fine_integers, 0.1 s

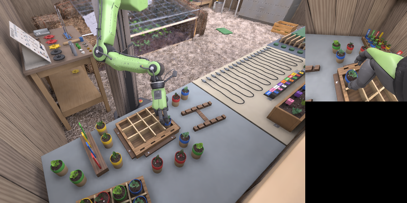R 468 -444 924, 24 8 -97, 30 -95 0, 67, tips 15 6 124, 24 88 126, 7 88 125, -10 41 62. Base. Camera 631 -906 1485, -32 64 -69, 90 44 -2
46778,-44393,92377,-30414,-4675,-3840,6724,1476,556,12435,2408,8798,12562,655,8763,12530,-976,4126,6219,0,0,0

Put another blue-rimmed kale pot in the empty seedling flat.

47407,-41772,94235,-30217,-6997,-3238,6819,1487,497,12431,2402,8789,12556,650,8770,12526,-977,4048,6539,-1,0,0
